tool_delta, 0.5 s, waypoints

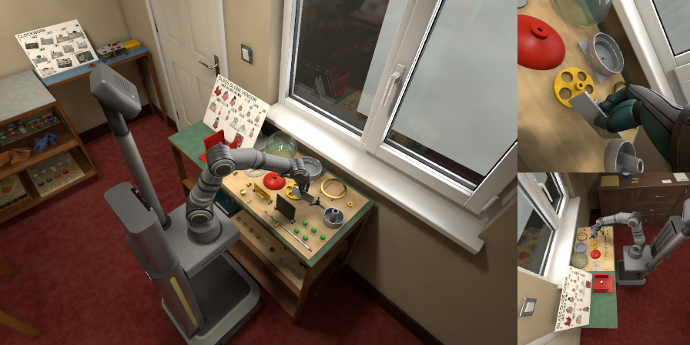R 199 1028 823, 0 97 -25, 59 20 78, 0, tips 13 35 104, 20 47 105, 5 48 105. Base. Camera 1920, 0 74 68, 100 0 0

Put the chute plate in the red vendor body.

R598538458490487430500t501514494i498492496m499492496 B500500500
